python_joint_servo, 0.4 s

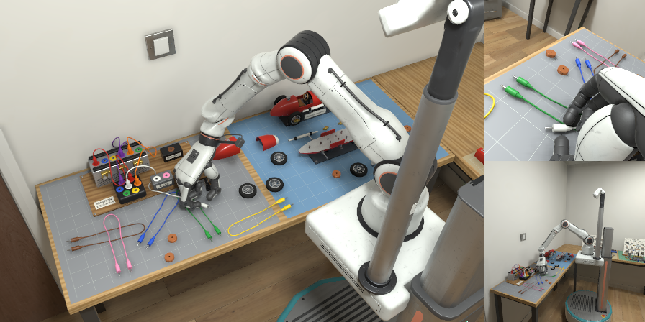R joints -21 51 94 -111 -62 87, 492 325 4, -26 -3 -96, -11 99 0, 10, tips 25 44 154, 25 89 156, 9 62 105, -14 57 93, -30 55 84. Torso joints 579. Base. Camera -434 764 1269, 58 -36 -73, -54 -84 -1
arm.servo_j([-0.362, 0.887, 1.633, -1.936, -1.089, 1.526])
arm.gripper.move(0.010)
arm.move_thumb(0.025, 0.044, 0.154)
arm.move_index(0.025, 0.089, 0.156)
arm.move_middle(0.009, 0.062, 0.105)
arm.move_ring(-0.014, 0.057, 0.093)
arm.move_little(-0.030, 0.055, 0.084)
torso.move(0.579)
base.move(0.000, 0.000, 0.000)

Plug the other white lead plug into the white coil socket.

arm.servo_j([-0.368, 0.887, 1.634, -1.935, -1.085, 1.527])
arm.move_thumb(0.025, 0.044, 0.155)
arm.move_little(-0.030, 0.056, 0.083)
